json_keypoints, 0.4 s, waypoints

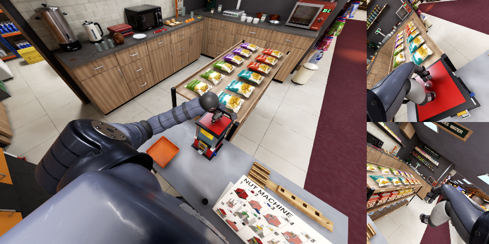R 459 -370 560, 51 24 -82, 75 34 57, 37, tips 15 20 124, 23 73 125, 6 73 126, -10 40 66, -21 39 60. L 543 183 309, 1 1 -100, -100 2 -1, 35, tips 15 -20 124, 24 -71 126, 6 -70 125, -10 -42 58, -22 -41 53. Base. Head 40 52. Camera 107 48 823, 47 40 -79, 65 -76 0
{"right": {"points": [397.9, -398.9, 658.9, 437.8, -379.9, 543.7, 480.9, -360.2, 576.2], "thumb": [15.1, 20.3, 124.5], "index": [23.4, 73.0, 125.3], "middle": [6.3, 72.5, 125.6], "ring": [-9.7, 40.3, 65.9], "little": [-21.0, 38.7, 59.8]}, "left": {"points": [541.8, 182.2, 428.7, 515.4, 184.0, 308.4, 570.7, 183.0, 308.9], "thumb": [15.2, -20.2, 124.3], "index": [23.8, -70.6, 125.7], "middle": [5.9, -70.5, 125.2], "ring": [-10.4, -42.0, 57.9], "little": [-22.0, -41.3, 52.5]}, "base": [0.0, 0.0, 0.000], "head": [0.702, 0.909]}

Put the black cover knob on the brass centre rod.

{"right": {"points": [398.0, -398.9, 658.8, 437.9, -379.8, 543.6, 481.0, -360.2, 576.2], "thumb": [14.4, 20.0, 124.5], "middle": [6.3, 72.5, 125.7], "ring": [-9.7, 40.3, 65.4], "little": [-21.2, 39.1, 59.4]}, "left": {"points": [542.3, 182.3, 445.2, 510.0, 184.2, 324.9, 576.9, 183.0, 325.5], "thumb": [15.1, -15.4, 124.2], "index": [23.8, -77.6, 125.7], "middle": [6.0, -78.1, 125.2], "ring": [-10.3, -41.2, 64.1], "little": [-21.7, -39.9, 58.0]}}
